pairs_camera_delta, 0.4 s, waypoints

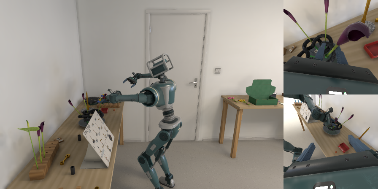R -170 -120 2255, -57 54 -62, -81 -48 33, 110. L -432 85 2016, -89 43 14, 26 23 94, 34. Base. Camera 837, 0 -96 -28

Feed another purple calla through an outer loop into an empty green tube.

L: position x=+13 y=-9 z=-45 rotation rx=+2.5 ry=-2.2 rz=+0.2
